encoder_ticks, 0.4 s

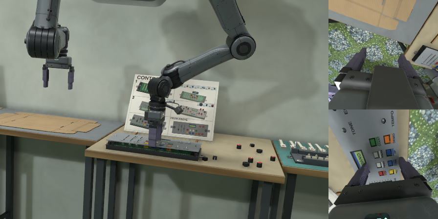R joints 28 37 -102 105 -40 -57 53, 137 -133 48, 1 0 -100, -99 12 -1, 86. L joints -30 -5 10 130 5 -100 -16, 253 300 215, 0 0 -100, 0 -100 0, 94. Torso joints 657. Base. Camera -1247 -235 401, 99 5 -16, 7 -99 8
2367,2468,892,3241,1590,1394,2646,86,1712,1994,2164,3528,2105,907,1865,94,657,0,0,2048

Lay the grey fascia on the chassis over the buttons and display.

2367,2469,893,3242,1587,1396,2647,94,1712,1994,2163,3529,2105,907,1865,94,657,0,0,2048
